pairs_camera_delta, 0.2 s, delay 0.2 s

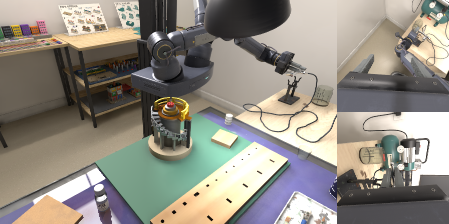R 677 -211 1103, 64 52 -57, 10 -79 -60, 9. L 470 -562 1181, 53 80 28, -29 48 -83, 97. Base. Camera 488, 0 -86 -51

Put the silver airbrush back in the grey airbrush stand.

R: position x=+0 y=+0 z=+0 rotation rx=-0.1 ry=+0.0 rz=+0.0 grip=-9 | L: position x=-1 y=+1 z=-2 | base forward=+0 left=+0 turn_left=+0.0
